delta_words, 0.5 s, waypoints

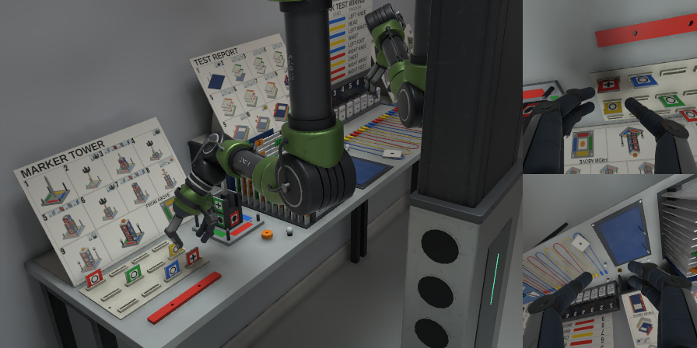R 328 452 1497, -16 95 27, -86 0 -50, 50, tips 0 -34 145, 12 33 146, -12 33 146. L -207 643 1034, -18 97 18, -81 -4 -58, 41, tips 0 30 145, 12 -29 147, -12 -29 146. Base. Camera 715, -3 43 90, 100 6 0

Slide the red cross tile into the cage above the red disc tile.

R right 0 close 1t500500500i500500500m500500500 L right 1 down 37 tipaway 1 ccw 2 tipleft 1t500500500i500500500m500500500 B500500500
